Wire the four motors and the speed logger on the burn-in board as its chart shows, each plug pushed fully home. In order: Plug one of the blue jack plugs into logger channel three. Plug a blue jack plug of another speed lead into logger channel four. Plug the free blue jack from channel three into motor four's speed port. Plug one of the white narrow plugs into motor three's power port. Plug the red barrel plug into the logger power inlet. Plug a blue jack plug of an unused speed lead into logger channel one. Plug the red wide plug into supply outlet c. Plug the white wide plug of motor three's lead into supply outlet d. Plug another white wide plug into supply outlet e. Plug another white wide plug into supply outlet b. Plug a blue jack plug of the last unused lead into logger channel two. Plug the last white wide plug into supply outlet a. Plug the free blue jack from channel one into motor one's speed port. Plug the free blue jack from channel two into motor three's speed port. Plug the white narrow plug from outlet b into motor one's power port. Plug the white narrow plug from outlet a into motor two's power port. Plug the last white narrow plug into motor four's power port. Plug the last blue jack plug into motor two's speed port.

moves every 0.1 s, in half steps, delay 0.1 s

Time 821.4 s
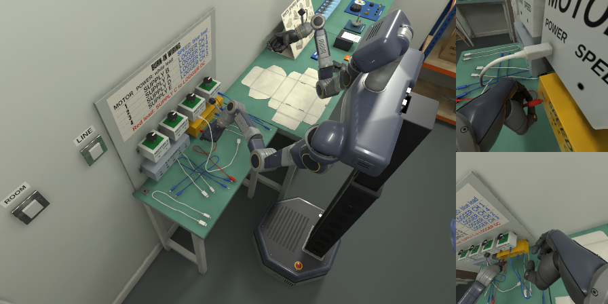C554 R557711548446548431433525570006t517532606i518563608m506543574r490540566l479539560e626740520 L477787483461583540551483584000t516458606i520450607m506455561r490457556l478458551e542741414

hold
hold
hold
hold
hold
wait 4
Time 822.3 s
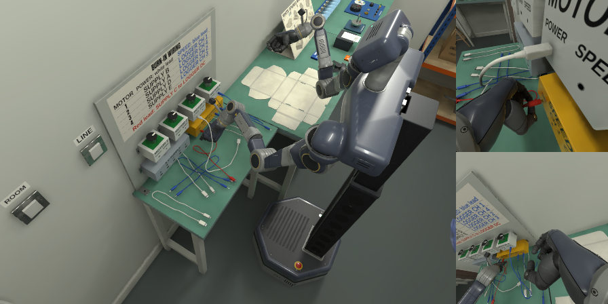C554 R557711548446548431433525570006t517532606i518563608m506543574r490540566l479539560e626740520 L477787482461583540551483584000t516458606i520450607m506455561r490457556l478458551e542741414

hold
L496502500
L496504500
L496506500
L496506500
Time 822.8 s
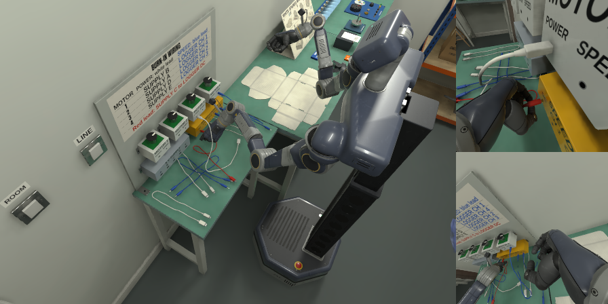C554 R557711548446548431433525570006t517532606i518563608m506543574r490540566l479539560e626740520 L477788482461583540551483584000t516458606i520450607m506455561r490457556l478458551e542741414

L494508501
L493506500
hold
L496498500
L496498500
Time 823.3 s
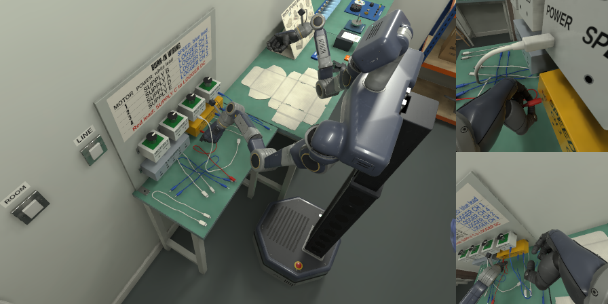C554 R557711548446548431433525570006t517532606i518563608m506543574r490540566l479539560e626740520 L477789483461583540551483584000t516458606i520450607m506455561r490457556l478458551e543741414

hold
hold
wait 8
L492498502
L490498503
L489496504
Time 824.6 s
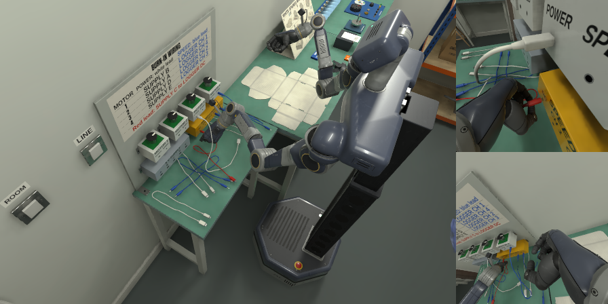C554 R557711548446548431433525570006t517532606i518563608m506543574r490540566l479539560e626740520 L477790483461583540551483584000t516458606i520450607m506455561r490457556l478458551e542741414

L487496505
L485496506
L485496506
hold
hold
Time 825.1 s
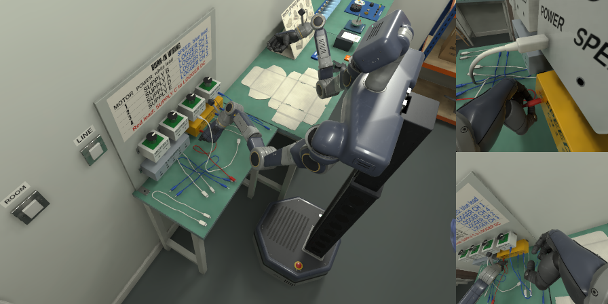C554 R557711548446548431433525570006t517532606i518563608m506543574r490540566l479539560e626740520 L475790483461583540551483584000t516458606i520450607m506455560r490457556l478458551e542740415

hold
hold
hold
hold
hold
hold
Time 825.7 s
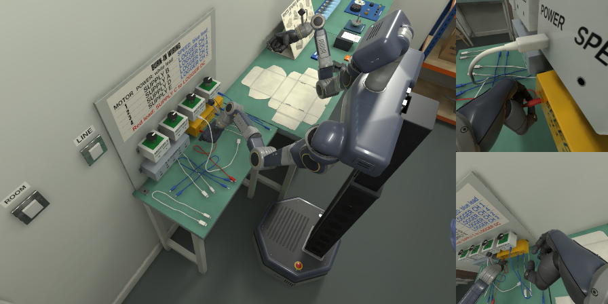C554 R557711548446548431433525570006t517532606i518563608m506543574r490540566l479539560e626740520 L475789483461583540551483584000t516458606i520450607m506455560r490457556l478458551e542740415

hold
hold
hold
hold
L497498499t504480485i504518484l500500501
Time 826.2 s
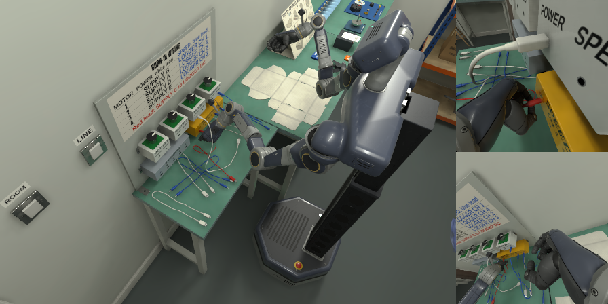C554 R557711548446548431433525570006t517532606i518563608m506543574r490540566l479539560e626740520 L475789483461583540551483584000t516458606i520450607m506455560r490457556l478458551e542740415

L502500496500500500500t503491493i502506493m500501507r500502503l500500503
L504500495t502506500i499491499m500502510r500503506l501502506
L501498495t501513501i498485501m500501508r500502509l501502507
L501498495m500500506
L500498496m501500505l500501503
